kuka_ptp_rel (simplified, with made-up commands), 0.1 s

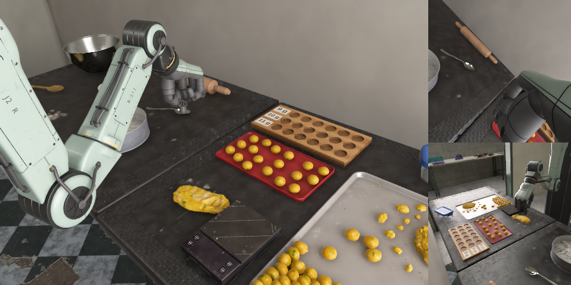R joints 0 0 128 1 -91 -1, 536 20 170, 1 0 -100, 100 1 1, 0, tips 27 53 97, 23 57 149, 8 52 90, -13 48 80. Torso joints 637. Base. Camera -129 -488 614, 70 44 -56, 49 -87 -7

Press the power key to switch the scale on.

PTP_REL {A1 2.97, A2 -2.32, A3 2.57, A4 1.82, A5 -0.44, A6 -2.76}
